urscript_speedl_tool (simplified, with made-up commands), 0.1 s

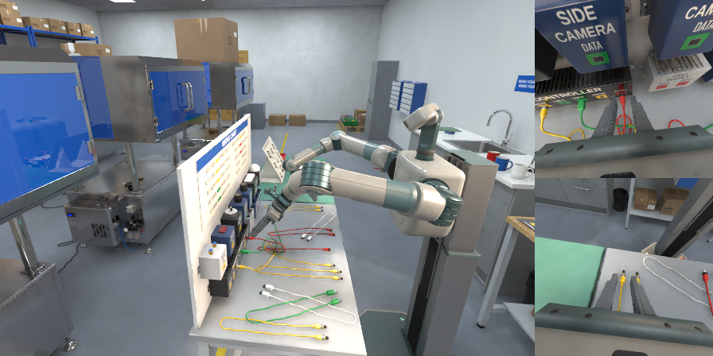R 290 733 1610, 62 78 -7, -12 0 -99, 30. L -55 713 1183, -61 79 8, 14 1 99, 30. Base. Camera 1623, 0 35 94, 100 0 0

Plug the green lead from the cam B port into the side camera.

right: speedl(in_tool([0.000, 0.000, 0.000, 0.00, 0.00, 0.00]), a=5)
right: rq_move(196)
left: speedl(in_tool([-0.027, 0.173, -0.009, -0.46, -0.23, 0.71]), a=5)
left: rq_move(195)
set_base([0.000, 0.000, 0.00])
